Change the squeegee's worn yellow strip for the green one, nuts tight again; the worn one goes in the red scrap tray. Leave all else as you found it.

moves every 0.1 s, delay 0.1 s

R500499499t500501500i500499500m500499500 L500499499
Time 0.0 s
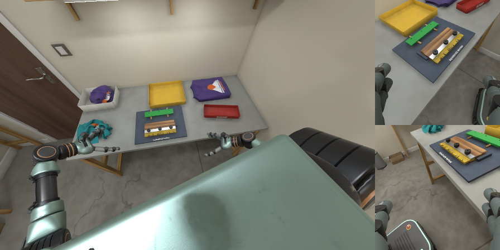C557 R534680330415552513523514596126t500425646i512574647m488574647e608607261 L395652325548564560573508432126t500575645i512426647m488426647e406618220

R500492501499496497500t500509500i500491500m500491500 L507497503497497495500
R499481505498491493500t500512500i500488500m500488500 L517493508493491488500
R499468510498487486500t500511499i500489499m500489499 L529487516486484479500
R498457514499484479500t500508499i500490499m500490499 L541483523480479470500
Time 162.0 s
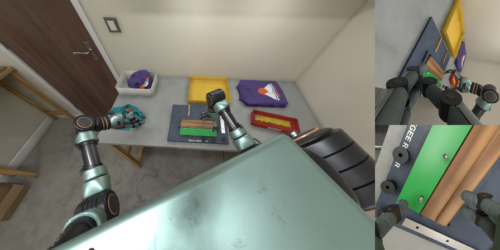C557 R537667361500600500444500583067t500452646i512536638m488535637e572621291 L438635348569550552540413530000t500475639i512476656m488480655e430620246

R519500514501481500500t500509491i500497495m500496496
R519500514501480500500t500511488i500498499m500497499 Li500505500
R518500513500480500500t500511489i500497500m500498500 Lm500505499
R519500513500480500500t500509493i500497500 Lt500494494i500506500m500505500
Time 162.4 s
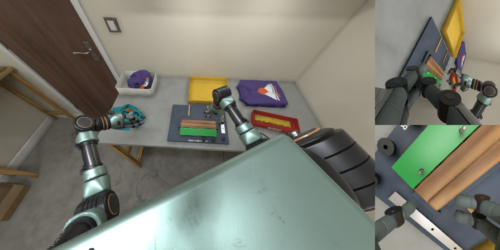C557 R544668366500600500425500566048t500463636i512530631m488529631e576619294 L438635348569550552540413530000t500474639i512475656m488480654e430620246

R519500514500481500500t500502502i500497499m500497499 Lt500490490i500508499
R519500514500481500500t500505502i500491497m500491497 Lt500491492i500507499
R518500513501481500500t500499499i500499500m500500501 Lt500492493i500506499
R519501513501480500500t500501497i500502501m500502501
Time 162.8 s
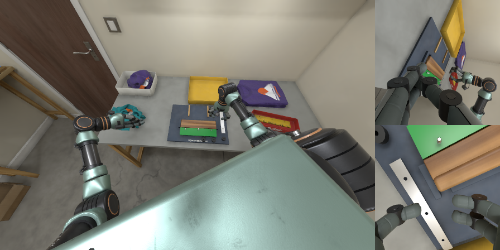C557 R553668373500600500407500538033t500472632i512523629m488522629e582614299 L438635348569550552540413530000t500474639i512476656m488480655e430620246

R518500513500481500500t500500498
R517500513500482500500m500502500 Li500505499
R514500510500485500500
R508499505501492500500 Lt500492494i500505498m500505498
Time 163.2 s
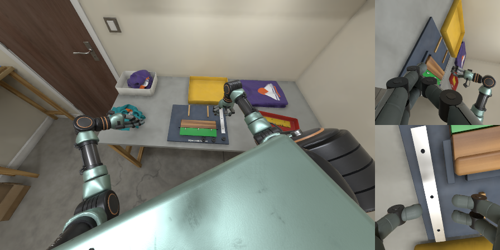C557 R560669379499600499401500514036t500472630i512526630m488526631e583611302 L438635348569550552540413530000t500474639i512476656m488480655e430620246

Li500506498
Lm500505498
R500498498500500499500t500501500 Li500506500
Rt500504499i500498499m500498499
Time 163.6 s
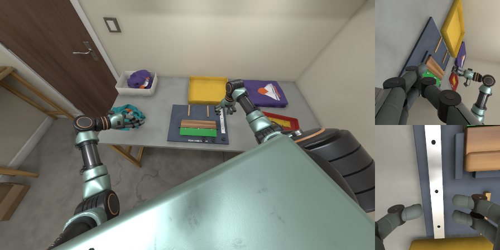C557 R562669380499600500400499507037t500472629i512526630m488526631e584611303 L438635348569550552540413530000t500473638i512476655m488480654e430620246

R499499499t500501500i500499500m500499500 Lt500493494m500505500
Rt500503499i500497499m500497499 Lt500493493
Rt500499501i500500501m500500501 Li500506499
Lm500506500
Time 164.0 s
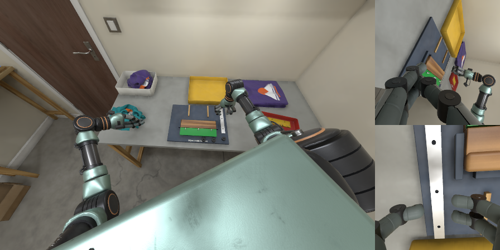C557 R562669380500600500400500507033t500474630i512525631m488525631e583611303 L438635348569550552540413530000t500474638i512476656m488480655e430620246

hold
Lm500506499
Lt500492494
hold
Lm500505498
Li500505500
Lt500492494
Lm500505499
Lm500505500
R500503498 Lt500493493
R500512498 Lt500494493i500506499m500506500
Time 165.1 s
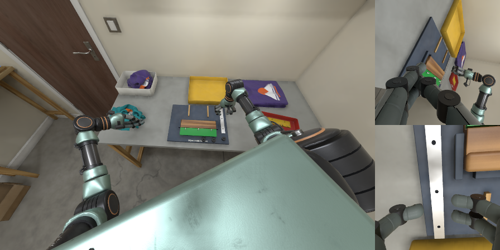C557 R562669380500600500400500507034t500474630i512525631m488525631e583611303 L438635348569550552540413530000t500473639i512475656m488479655e430620246

R500520498 Lt500493493
R500524498 Lt500491493
R500523498 Lt500491493i500505499m500505499
R500518498
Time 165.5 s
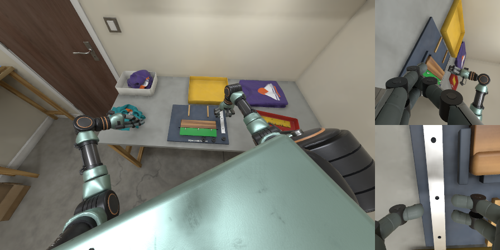C557 R563677380500600500400500507034t500474630i512525631m488525631e581612303 L438635348569550552540413530000t500474639i512476656m488480655e430620246

R500512499 Lt500492493m500505498
R500508499 Lt500492494
R500505498 Li500506500
Lt500492494
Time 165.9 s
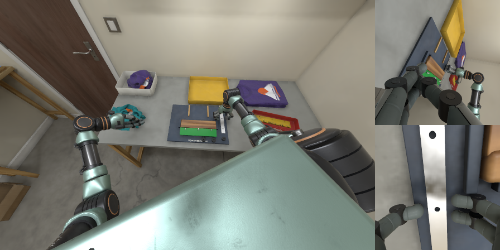C557 R563684380500600500400500507034t500474630i512525631m488525631e578613303 L438635348569550552540413530000t500474638i512476656m488480654e430620246

R500502499 Li500506499m500505499
Rt500504500i500496500m500496500 Lt500494494
Rt500512500i500488500m500488500 Lt500493493m500505500
Lt500494494
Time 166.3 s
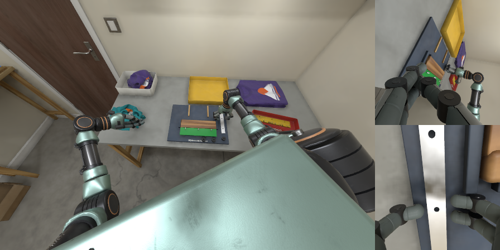C557 R563684380500600500400500506026t500478629i512521630m488521630e578613303 L438635348569550552540413530000t500474638i512476656m488480654e430620246

Rt500509500i500495500m500495500 Li500506499
Rt500497499i500500499m500500499
Rt500499497i500498498m500497498 Lt500493495
Rt500502496i500495497m500495497 Lm500505499
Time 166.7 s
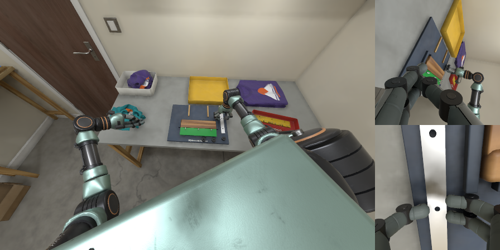C557 R562684380500600500400500506020t500480629i512517630m488517630e578613303 L438635348569550552540413530000t500474639i512477656m488480655e430620246

Rt500505497 Li500505500
Rt500507498i500494499m500494499 Lm500505498
Lt500494495i500506500
Li500506500m500505499
Li500506500
R501501498m500494498 Lt500494494m500505500
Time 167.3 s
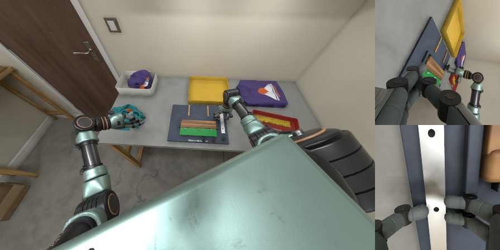C557 R562684380500600500400500506018t500480628i512516630m488516630e578613303 L438635348569550552540413530000t500474639i512475657m488480654e430620246

Li500506499m500505500
R501498498 Lt500492492m500505501
R501494498 Lt500492493
R501491499t500508497i500493498m500493498 Lt500492493i500505499
R500488499 Lm500506499
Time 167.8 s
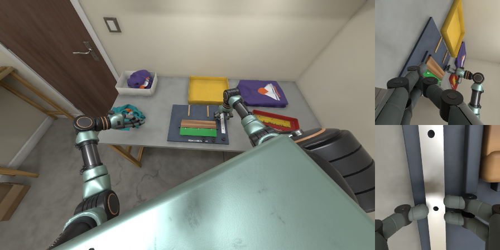C557 R563682380500600500400500507018t500480629i512515630m488515630e579613302 L438635348569550552540413530000t500475639i512476656m488479656e430620246

R499482498 Lt500492493i500505498m500510497
R499476498 Lt500492494i500505499m500506498
R498472498
R495473497500502501500
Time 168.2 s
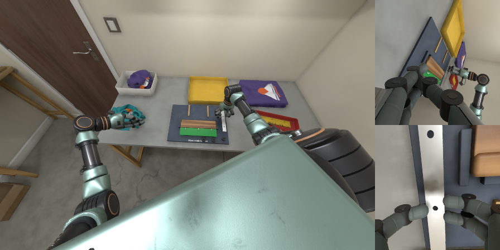C557 R562675380500600500400500507018t500480630i512515631m488515631e581612302 L438635348569550552540413530000t500475639i512477656m488481655e430620246

R487479495500512500500 Li500505500m500505498
R480488493500523500500 Lt500493495
R473494491500529500500
R470497489500532500500
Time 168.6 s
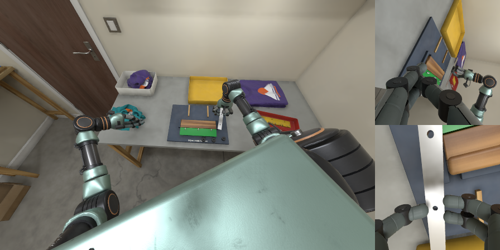C557 R555668377500600500406500534018t500480630i512515631m488515631e580613301 L438635348569550552540413530000t500474639i512476656m488480654e430620246

R469498489500533500500 Lt500489490m500505500
R470498489500532500500 Lt500493493i500506499
R470498489500531500500 Lt500494494
R470498489500531500500 Lt500493493
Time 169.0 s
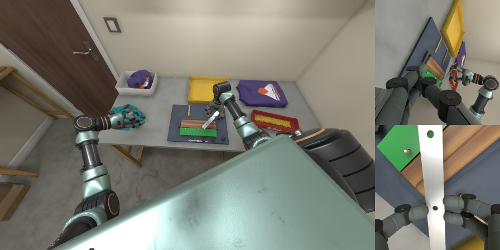C557 R542668373500600500433500574018t500480630i512515631m488515631e570618299 L438635348569550552540413530000t500474638i512476656m488480655e430620246

R469498489500532500500 Lt500493494
R470499489500532500500 Li500505499
R469499489500532500500 Lm500505499
R471498489500531500500
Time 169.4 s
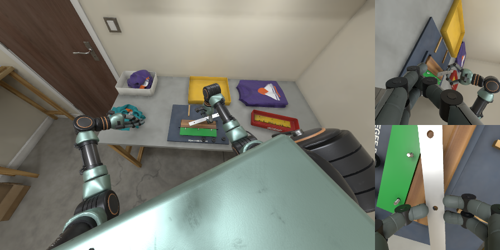C557 R528668369500600500474500597018t500480630i512515631m488515631e559621296 L438635348569550552540413530000t500475639i512477656m488480655e430620246

R475498491501527500500 Lt500492495m500505498
R480498493501521500500
R489498495500512501500 Lt500493495i500505500
Lt500490491m500505499
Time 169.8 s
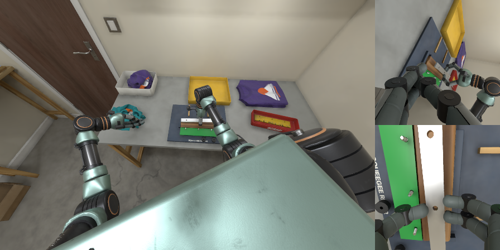C557 R520667366500600500504500600018t500480630i512515631m488515631e552622294 L438635348569550552540413530000t500473639i512476656m488480654e430620246

Li500506500m500505500
R501499499500500500500 Lt500492493
R500500497
R499503489 Lt500494494m500506499
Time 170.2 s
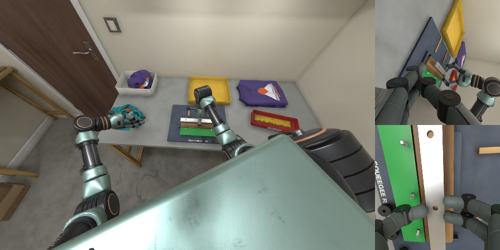C557 R520668366500600500506500600018t500480630i512515631m488515631e552623294 L438635348569550552540413530000t500473639i512475657m488479655e430620246

R499505480 Lt500494495i500508498
R499507476 Li500506499
R499508476 Li500506499m500505498
R499509485 Lm500505499
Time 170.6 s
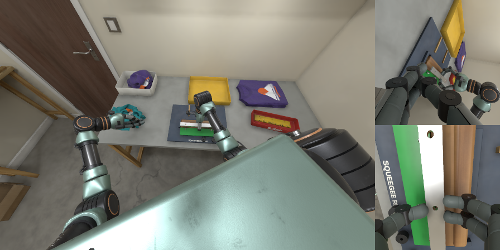C557 R519671357500600500506500600018t500480630i512515631m488515631e552626285 L438635348569550552540413530000t500474639i512476656m488480655e430620246

R500509494
R500508499 Lt500494494m500505500
R500506499 Lm500505500
Lt500492492
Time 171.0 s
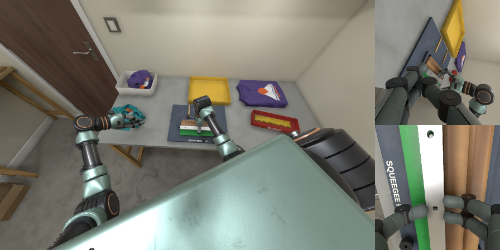C557 R519675355500600500506500600018t500480630i512515631m488515631e552626283 L438635348569550552540413530000t500474639i512476656m488480655e430620246

Lt500493494i500505499
Lm500505499
Li500505498
Li500505499
Lt500493495m500505498
R501499500 Li500505500
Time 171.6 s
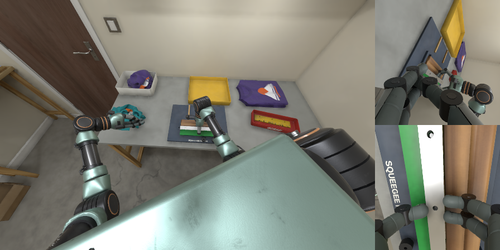C557 R519675355500600500506500600018t500480630i512515631m488515631e552626283 L438635348569550552540413530000t500474638i512476655m488480654e430620246

Lt500493495
Rt500509495 Lm500505499
Li500506500m500505500
Lt500490490
Lt500493493i500506500m500505500
R500501499t500515491i500490495m500490495 Lt500490491
R500504498t500522485i500484491m500484491 Lt500493494i500507499
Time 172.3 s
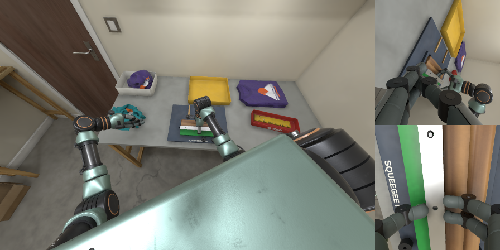C557 R519675356500600500506500600017t500480630i512515631m488515631e553626283 L438635348569550552540413530000t500474638i512475657m488480655e430620246

R500506498t500524483i500482489m500482489
R500507498t500525482i500480489m500480489 Lt500493494i500505499m500505499
R500505499t500514492i500489495m500489495 Li500505499
R500502499t500500499i500499500m500499500 Lt500493495m500505498
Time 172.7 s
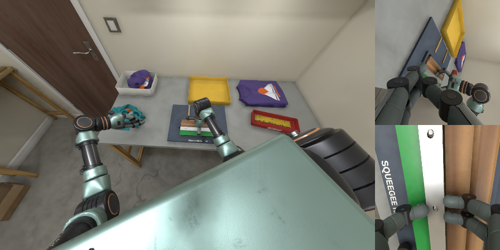C557 R519678355500600500506500600017t500481631i512515631m488515631e552626283 L438635348569550552540413530000t500475639i512476656m488480655e430620246

Rt500498499i500501500m500501500 Li500505498
Rt500497500i500503500m500503500
Rt500496500i500505500m500505500
Rt500495500i500508500m500508500 Lt500492493i500506500m500505500
